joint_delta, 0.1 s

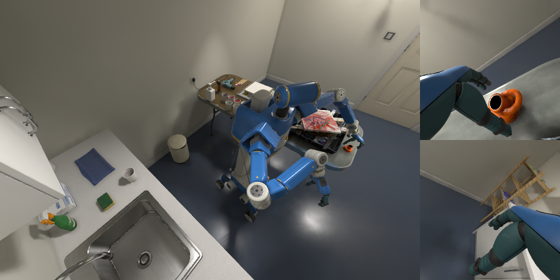R joints 63 72 -35 139 69 -111 92, 453 -208 351, 0 0 -100, 92 -38 0, 89, tips 15 -6 124, 21 98 127, 4 99 125. L joints 63 94 -112 76 112 -7 12, 489 663 62, 0 0 -100, -92 -39 0, 90, tips 15 6 125, 21 -99 125, 4 -99 125. Torso joints 602. Base. Camera 353 -816 1171, -51 41 -76, 65 76 -2

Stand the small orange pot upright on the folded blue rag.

R499500499501499500501501t500500500i500504498m499500501 L462472515476524522483499t500500499m500500500 B500500500
